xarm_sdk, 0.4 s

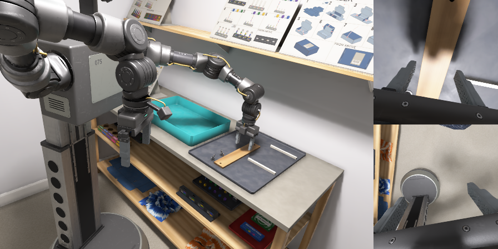R 421 -259 348, 0 0 -100, 13 -99 0, 110. L 599 463 57, 0 1 -100, 93 -38 0, 70. Base. Camera 760 -766 733, -33 83 -44, 91 41 9
right.set_servo_cartesian([421.0, -259.1, 348.2, 180.0, -0.2, 7.5])
right.set_gripper_position(850)
left.set_servo_cartesian([598.9, 462.9, 56.8, 179.9, -0.4, 67.7])
left.set_gripper_position(542)
base.move(0.0, 0.0, 0.0)

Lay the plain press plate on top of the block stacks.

right.set_servo_cartesian([421.6, -260.0, 347.7, 180.0, -0.2, 7.5])
left.set_servo_cartesian([587.0, 434.2, 29.0, 180.1, -0.1, 67.8])
base.move(-0.1, 0.0, 0.0)
